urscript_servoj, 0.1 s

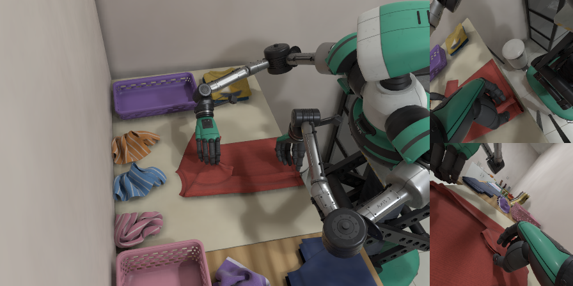R joints 69 51 -60 83 125 -64 -75, 552 -135 790, 1 38 -93, 4 93 38, 23, tips 16 28 124, 21 65 126, 4 66 126, -13 63 122, -28 65 109. L joints 85 26 -76 127 77 -87 7, 314 -28 828, 0 34 -94, 0 94 34, 25, tips 15 -27 124, 21 -67 125, 4 -67 125, -13 -67 121, -28 -69 109. Torso joints 150. Base. Camera 733 790 1772, -14 -71 -69, -98 19 0
servoj([1.2111, 0.8857, -1.0555, 1.4546, 2.1778, -1.1248, -1.3033]) # right
rq_move(194) # right
set_thumb([0.016, 0.028, 0.124]) # right
set_index([0.021, 0.065, 0.126]) # right
set_middle([0.004, 0.066, 0.126]) # right
set_ring([-0.013, 0.063, 0.122]) # right
set_little([-0.028, 0.065, 0.109]) # right
servoj([1.4861, 0.4578, -1.3310, 2.2241, 1.3365, -1.5236, 0.1265]) # left
rq_move(190) # left
set_thumb([0.015, -0.027, 0.124]) # left
set_index([0.021, -0.067, 0.125]) # left
set_middle([0.004, -0.067, 0.125]) # left
set_ring([-0.013, -0.067, 0.121]) # left
set_little([-0.028, -0.069, 0.109]) # left
set_torso([0.150])
set_base([0.000, 0.000, 0.0000])

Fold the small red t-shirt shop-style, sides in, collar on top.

servoj([1.2075, 0.8880, -1.0520, 1.4465, 2.1803, -1.1317, -1.3131]) # right
rq_move(227) # right
set_thumb([0.015, 0.034, 0.125]) # right
set_index([0.021, 0.059, 0.126]) # right
set_middle([0.004, 0.060, 0.125]) # right
set_ring([-0.013, 0.058, 0.122]) # right
set_little([-0.028, 0.060, 0.109]) # right
set_index([0.021, -0.066, 0.125]) # left
set_middle([0.004, -0.066, 0.125]) # left
set_base([0.000, 0.000, 0.0001])
